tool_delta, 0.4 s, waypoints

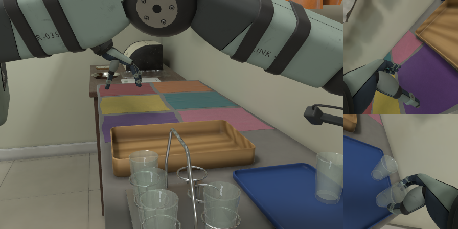R 318 261 467, 0 100 0, 67 0 74, 47, tips 12 9 104, 20 69 105, 5 69 105, -8 34 52. L -147 204 971, 0 100 0, -91 0 -40, 81, tips 13 10 103, 18 -89 104, 3 -89 105, -11 -90 102. Base. Camera 342, 0 29 96, 100 0 0

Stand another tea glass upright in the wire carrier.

R500500486501500499485t500516498i499492499m500492498r500500497 L500500500500500500500 B500500500
